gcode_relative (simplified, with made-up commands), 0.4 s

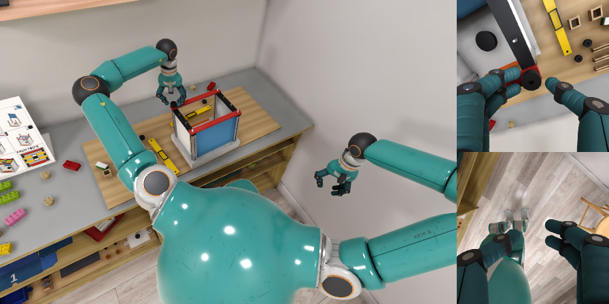R 298 -242 264, 3 1 -100, -6 -100 -1, 31, tips 0 -25 145, 12 23 147, -12 23 147. L 468 420 267, 0 1 -100, -44 90 0, 31, tips 0 25 145, 12 -24 147, -12 -23 147. Base. Camera -240 -3 1001, 59 13 -79, 32 -94 8

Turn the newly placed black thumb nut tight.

T1 G91 G1 X0.0 Y0.0 Z0.0 A0.0 B0.0 C0.0 S30.5
T2 G91 G1 X-0.2 Y-0.9 Z-2.6 A-0.4 B-0.3 C25.9 S30.9
